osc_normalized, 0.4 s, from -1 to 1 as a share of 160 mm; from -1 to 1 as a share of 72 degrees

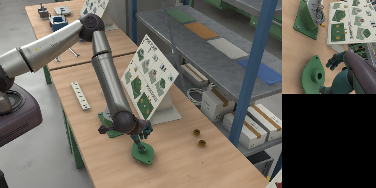R 415 -319 79, 19 -26 -95, 81 58 0, 50, tips 15 14 124, 23 79 126, 6 79 125, -10 41 65, -21 39 59. Base. Camera -226 -866 927, 61 53 -59, 66 -75 1

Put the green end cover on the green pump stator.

[0.000, 0.003, -0.131, 0.000, 0.000, 0.000, -0.04, 0.000, 0.000, 0.000, 0.000, 0.000, 0.000, 0.000, 0.000, 0.000, 0.000, 0.000, 0.000, 0.000, 0.000, 0.000, 0.000, 0.000, 0.000]
